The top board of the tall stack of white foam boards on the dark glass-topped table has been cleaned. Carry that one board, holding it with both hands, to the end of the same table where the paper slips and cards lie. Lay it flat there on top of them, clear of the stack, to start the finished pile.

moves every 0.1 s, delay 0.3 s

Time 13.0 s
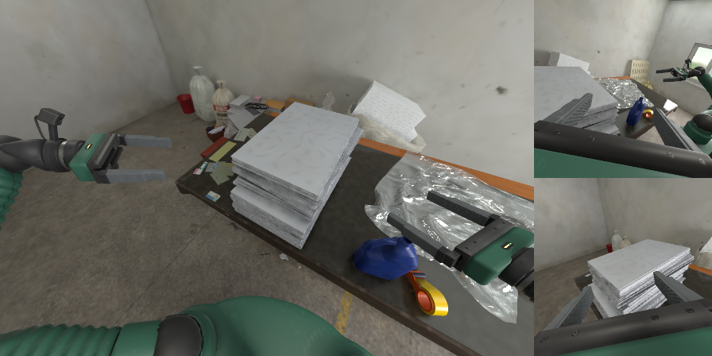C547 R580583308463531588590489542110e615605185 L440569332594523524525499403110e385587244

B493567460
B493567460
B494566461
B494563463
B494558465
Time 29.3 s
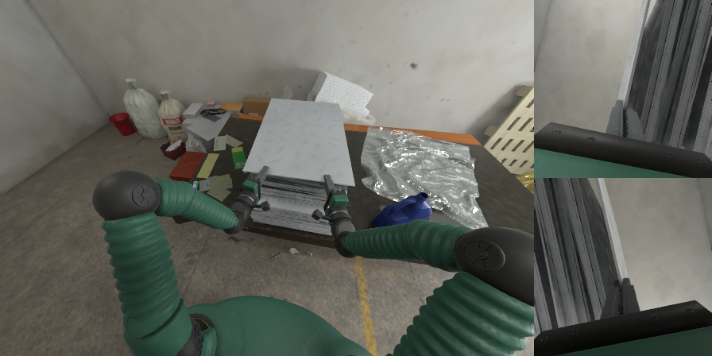C547 R557629372498500600500400500004e576561269 L498628383539500592499600500004e438561296

R493497499 B495543499
B494548499
B494553500
B493558500
B493562499
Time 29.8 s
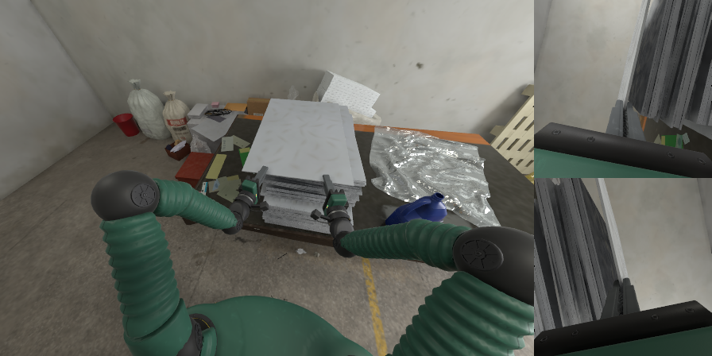C547 R557629372499500600500400500004e579561269 L498629383539500592500600500004e440561296

B493565499
B492567500
B492568500
B492568500
B492568500
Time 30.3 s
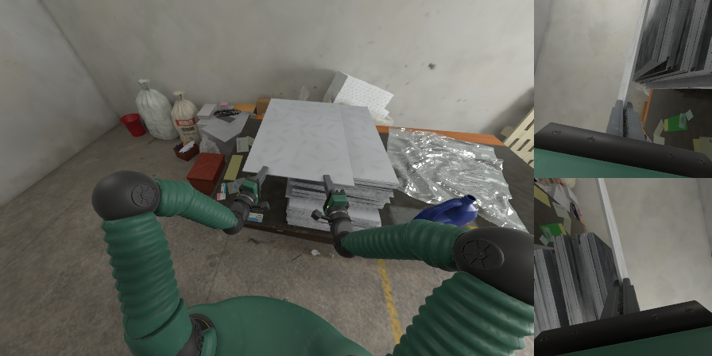C547 R557629371499500600500400500004e581561269 L498629383539500592500600500004e442561296

B493566499
B493562499
B493558500
B494554500
L503497498 B495549500
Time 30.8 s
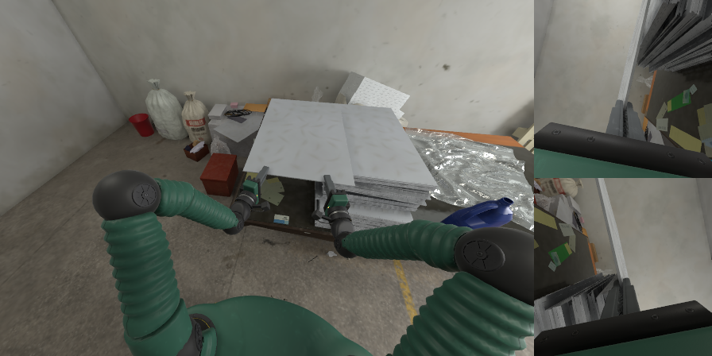C548 R558628371499500600500400500004e583561269 L499629383539500592500600500004e444561296

B495543500
B496537500
B497529500
B497521500
B498513500
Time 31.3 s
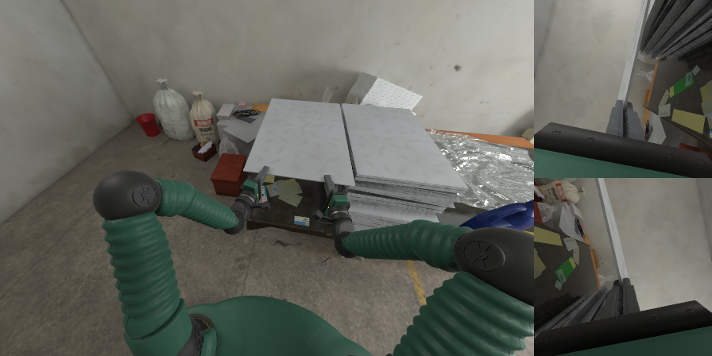C548 R559628371499500600500400500004e580561268 L500629383539500592500600500004e442561296

B499506500
R504498498
hold
hold
hold
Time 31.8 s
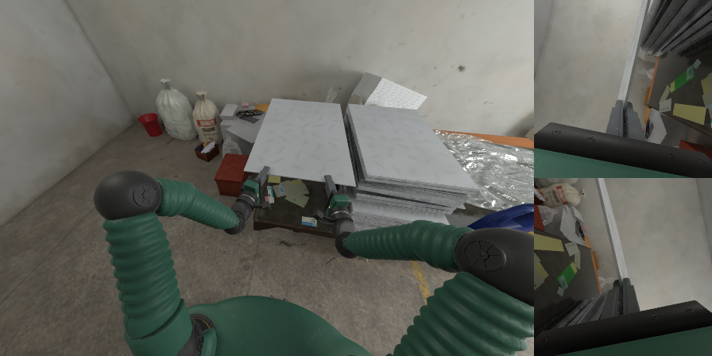C548 R560628371499500600500400500004e581561268 L501629383540500592500600500004e442561296

hold
R499501500500500500500 L499502500500500500500
R502506503 L502506502
R504513507 L504512506
R506520511501499500500 L506519509501499500500
